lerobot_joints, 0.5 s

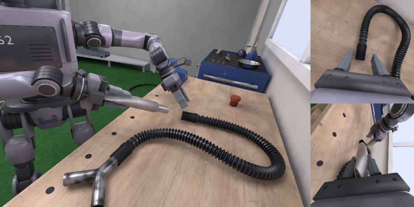R joints 71 -7 -77 73 -95 33 -111, 425 270 133, 5 92 -39, -1 39 92, 33. L joints -36 83 33 118 -133 68 80, 433 523 79, 55 36 -75, 70 -70 18, 56. Torso joints 375. Camera 872 119 389, -75 45 -49, 47 88 8
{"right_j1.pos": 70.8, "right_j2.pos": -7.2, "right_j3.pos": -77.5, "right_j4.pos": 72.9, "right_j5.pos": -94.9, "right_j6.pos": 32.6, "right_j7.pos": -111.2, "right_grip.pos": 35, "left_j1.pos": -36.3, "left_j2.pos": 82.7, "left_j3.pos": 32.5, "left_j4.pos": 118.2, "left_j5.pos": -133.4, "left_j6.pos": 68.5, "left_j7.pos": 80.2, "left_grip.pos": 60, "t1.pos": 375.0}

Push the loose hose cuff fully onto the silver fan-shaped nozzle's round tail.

{"right_j1.pos": 69.4, "right_j2.pos": -7.8, "right_j3.pos": -76.7, "right_j4.pos": 69.8, "right_j5.pos": -92.3, "right_j6.pos": 32.7, "right_j7.pos": -116.4, "right_grip.pos": 24, "left_j1.pos": -40.3, "left_j2.pos": 91.5, "left_j3.pos": 22.4, "left_j4.pos": 112.1, "left_j5.pos": -137.7, "left_j6.pos": 55.2, "left_j7.pos": 91.5, "left_grip.pos": 60, "t1.pos": 375.1}
